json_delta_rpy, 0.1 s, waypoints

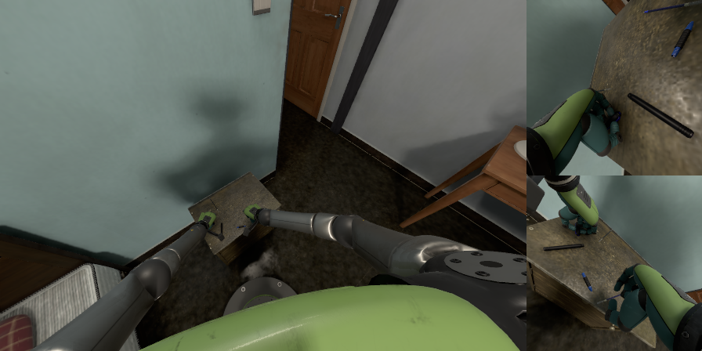R 484 -47 54, 1 0 -100, 89 46 1, 7, tips 17 31 106, 18 63 107, 6 43 75, -10 40 66, -22 39 60. L 541 174 -4, 13 22 -97, -88 47 -1, 2, tips 17 -35 105, 18 -60 106, 7 -44 72, -10 -40 63, -21 -39 57. Camera 120 -19 949, 57 -15 -81, -25 -97 0

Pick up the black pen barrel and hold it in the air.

{"right": {"position": {"x": 0.1, "y": 0.0, "z": -0.1}, "rotation": {"roll": -0.4, "pitch": -0.5, "yaw": 0.6}, "thumb": {"thumb_x": 0.1, "thumb_y": 0.2, "thumb_z": 0.0}, "index": {"index_x": -0.2, "index_y": 0.3, "index_z": 0.5}, "middle": {"middle_x": -0.9, "middle_y": 0.1, "middle_z": -0.2}, "ring": {"ring_x": -0.8, "ring_y": 0.0, "ring_z": 0.0}, "little": {"little_x": 0.4, "little_y": 0.2, "little_z": 0.1}}, "left": {"position": {"x": 0.5, "y": 1.1, "z": 7.4}, "rotation": {"roll": 0.3, "pitch": 0.2, "yaw": 0.5}, "grip": 0.00, "thumb": {"thumb_x": 1.2, "thumb_y": -11.5, "thumb_z": -5.3}, "index": {"index_x": 2.0, "index_y": 13.1, "index_z": -5.7}, "middle": {"middle_x": 0.0, "middle_y": 0.0, "middle_z": -4.0}, "ring": {"ring_x": 0.0, "ring_y": -0.1, "ring_z": -3.9}, "little": {"little_x": 0.5, "little_y": -1.1, "little_z": -2.1}}}
